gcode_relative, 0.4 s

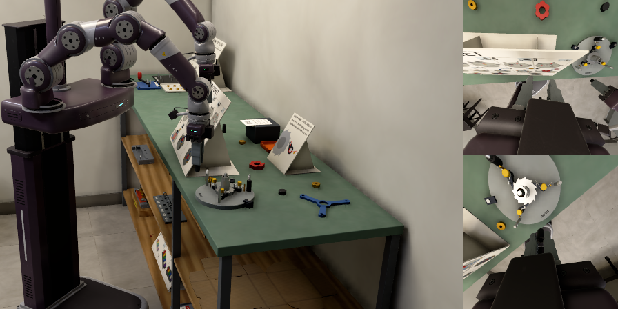R 512 -13 126, -1 0 -100, 22 -97 0, 15. L 419 212 261, 7 3 -100, 51 -86 2, 32. Base. Camera 1349 -1484 756, -41 85 -34, 89 45 4

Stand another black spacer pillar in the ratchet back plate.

T1 G91 G1 X-0.1 Y53.9 Z-5.8 A-0.1 B0.1 C-10.7 S9.2
T2 G91 G1 X-25.9 Y101.9 Z33.0 A1.1 B-1.8 C13.4 S31.8
